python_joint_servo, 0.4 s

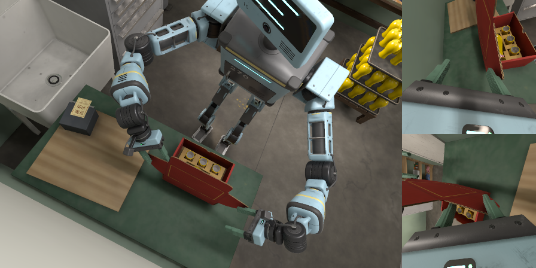R joints 109 31 -74 72 -75 71 10, 635 -100 251, 13 61 -78, 51 -72 -48, 63. L joints 90 38 -40 64 -79 85 -89, 646 251 241, 17 -75 -64, -92 12 -38, 84. Torso joints 426. Base. Camera 832 46 1137, -39 -8 -92, -55 82 17
right.servo_j([1.902, 0.540, -1.285, 1.265, -1.305, 1.239, 0.174])
right.gripper.move(0.063)
left.servo_j([1.575, 0.665, -0.704, 1.122, -1.384, 1.488, -1.554])
left.gripper.move(0.084)
torso.move(0.426)
base.move(0.000, 0.000, 0.000)

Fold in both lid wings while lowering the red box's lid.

right.servo_j([1.951, 0.620, -1.381, 1.491, -1.421, 1.114, 0.816])
right.gripper.move(0.062)
left.servo_j([1.489, 0.740, -0.683, 1.324, -1.365, 1.443, -1.458])
